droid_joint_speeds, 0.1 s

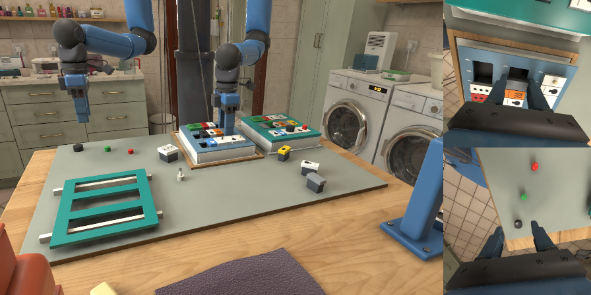R joints 29 -12 115 0 -103 49, 324 -353 123, 1 0 -100, 98 20 1, 58. L joints -30 -10 103 0 -93 -48, 332 70 68, 0 0 -100, 98 21 0, 43. Torso joints 830. Base. Camera 1164 -69 386, -90 14 -41, 14 99 2

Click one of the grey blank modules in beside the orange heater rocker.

[0.02, -0.03, 0.03, 0.00, 0.01, -0.02, 0.39, -0.02, 0.00, 0.04, 0.00, -0.03, 0.02, 0.39, 0.002, 0.000, 0.000, 0.00]
